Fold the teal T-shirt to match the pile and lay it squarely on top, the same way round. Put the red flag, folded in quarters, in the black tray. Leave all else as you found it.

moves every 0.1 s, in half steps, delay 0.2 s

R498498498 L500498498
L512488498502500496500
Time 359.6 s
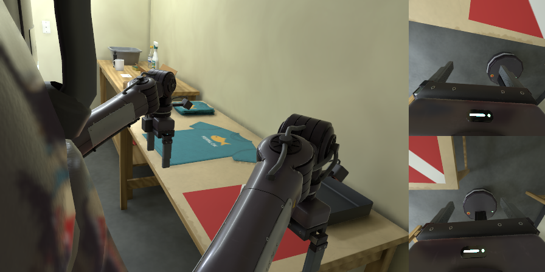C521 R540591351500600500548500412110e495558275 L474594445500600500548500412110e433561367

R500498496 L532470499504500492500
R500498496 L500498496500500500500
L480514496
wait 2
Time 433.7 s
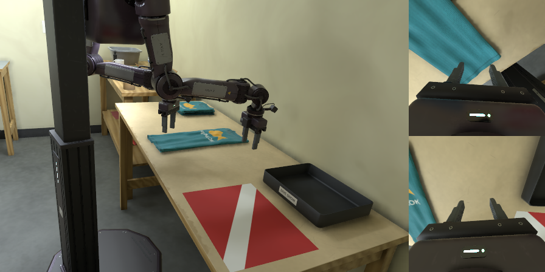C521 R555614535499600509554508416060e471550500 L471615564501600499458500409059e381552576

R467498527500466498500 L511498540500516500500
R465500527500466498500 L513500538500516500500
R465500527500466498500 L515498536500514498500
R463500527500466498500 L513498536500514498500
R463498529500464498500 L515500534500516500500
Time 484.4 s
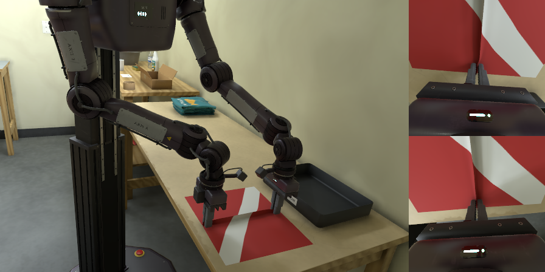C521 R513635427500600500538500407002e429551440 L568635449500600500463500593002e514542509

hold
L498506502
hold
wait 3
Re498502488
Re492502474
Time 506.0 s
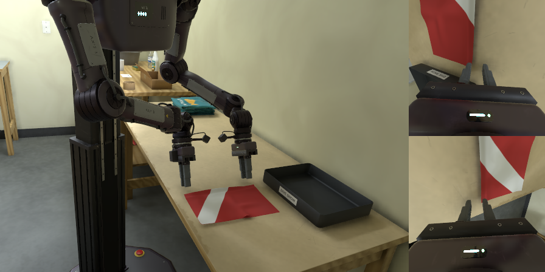C521 R496630470516590460534457416026e442548421 L551629492516591461466542584025e473547555

R496448504516500506500 L496448504516500506500
R496450504514500506500 L496448504514500506500e511512472
R496456504512500504500 L496456502512500506500e511514464
R498468500508500502500 L498468500510500504500e511510472
R498486498 L498486500e506504484
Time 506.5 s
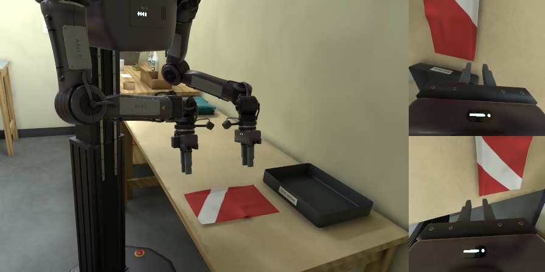C521 R495616472510596476536473411026e430551419 L550616493510596475464527589025e476549551

hold
hold
hold
B501499502
B503497510
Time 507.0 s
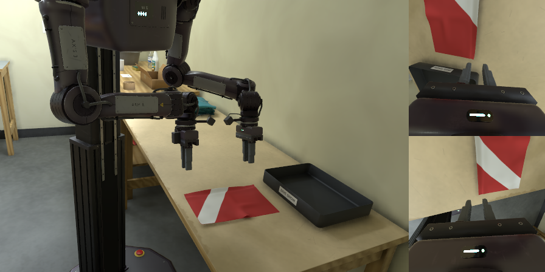C521 R495614471510597477536475410026e428550419 L550614493509597478464524590025e476549549

B507494521
B511491532
B515489542
B518486552
B520484560
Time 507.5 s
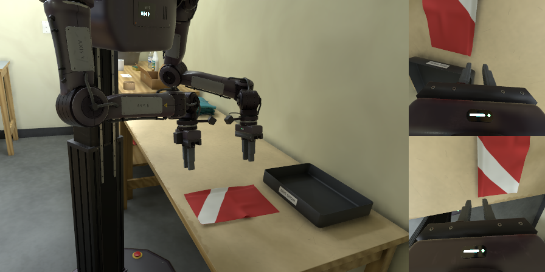C521 R498614472512597478543475413026e434550415 L551614498511597478457524587025e474549547

B522483566
B524482570
B526480574
B526480576
B526480577
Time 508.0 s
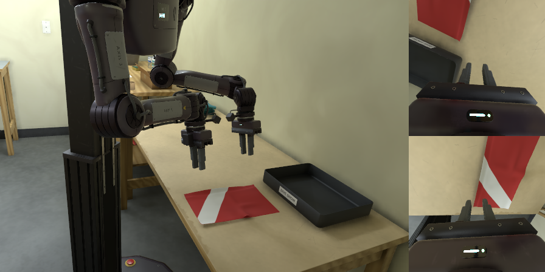C521 R506614473517597481563475427026e457550403 L551614512516597482437524573025e465549542

B526481575
B525481572
B523483567
B521484561
B519486554
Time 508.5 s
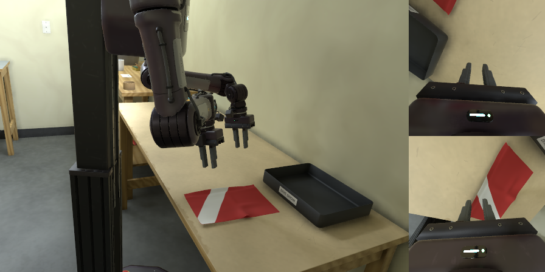C521 R516614479522597487583475450026e494550397 L547614529521597488417524550025e455549529

B515488546
B512490536
B508493525
B505496514
hold
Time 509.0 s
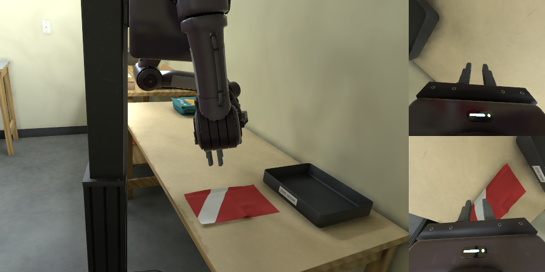C521 R520614482523597491589475463026e510550398 L543614537523597491410524537025e452549523

hold
R506500482500494502524 L492498484500494502524 B500500500
R515500462502486504500 L485498468500486504500
R521500450502482506500 L483500454500482506500
R523500444502480508500 L481500448500480508500
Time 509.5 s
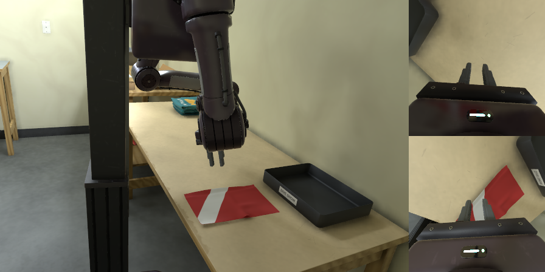C521 R522614479523597493592476469026e512550394 L541614535522597492408523530025e449549520

R523500444502476508500 L477500442498478508500
R523502444500474508500 L475500438498476508500
R523502442500474508500 L475500434500474508500
R521502442502474510500 L477502428500472508500
R521502446502472510500 L477504424498472510500
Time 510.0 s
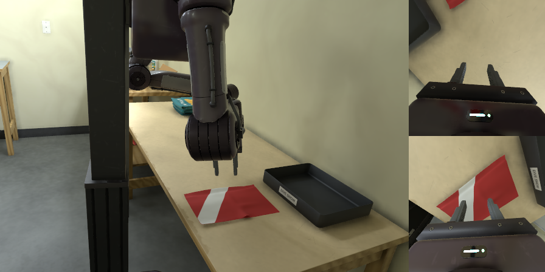C521 R529615464516599498598484491050e505548378 L535614518515599495402516509049e442547516

R521504450502474508500 L477504420498474510500
R519506452500476508500 L480506418498476508500
R517508456500476508500 L484508418498478506500
R515510460500478508500 L484510418500478508500
R513512464500480506500 L486512418500480508500
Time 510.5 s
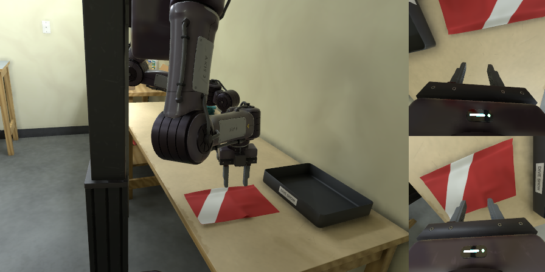C521 R535616450506600502598493516050e492547374 L530616496508600496402507484049e441546522

R509514468502482506500 L487512424498482506500
R509514472502482506500 L487512430498484506500
R506510478500484506500 L489512436498486504500
R504508484500488504500 L493510448498488504500
L497504472
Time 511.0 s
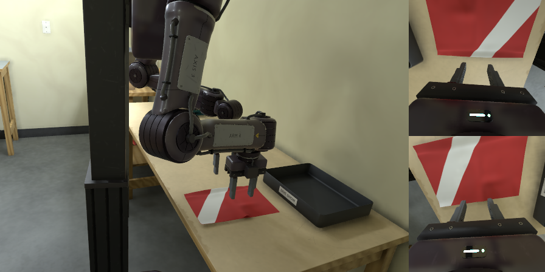C521 R539620442499600504594499534050e488548376 L527620475502600497406501467049e450549523

R500500498 L496500490500498500500
R498500500 L498498500
hold
hold
hold
